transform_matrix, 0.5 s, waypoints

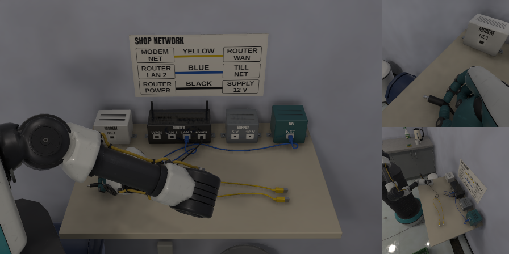R 329 -347 24, 15 45 -88, 95 -31 0, 0, tips 18 36 106, 19 56 108, 6 44 63, -10 42 57, -22 42 51. Base. Camera -716 -110 994, 71 -38 -59, -49 -87 -2
matrix: 0.275 0.950 0.147 0.329 0.838 -0.312 0.448 -0.347 0.471 0.000 -0.882 0.024; gripper: 0.000; thumb: 0.018 0.036 0.106; index: 0.019 0.056 0.108; middle: 0.006 0.044 0.063; ring: -0.010 0.042 0.057; little: -0.022 0.042 0.051
base: 0.000 0.000 0.000

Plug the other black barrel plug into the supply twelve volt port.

matrix: 0.562 0.791 0.242 0.360 0.735 -0.611 0.294 -0.412 0.381 0.012 -0.925 0.050; thumb: 0.018 0.043 0.103; index: 0.020 0.049 0.104; middle: 0.006 0.045 0.063; ring: -0.010 0.043 0.056; little: -0.021 0.042 0.051
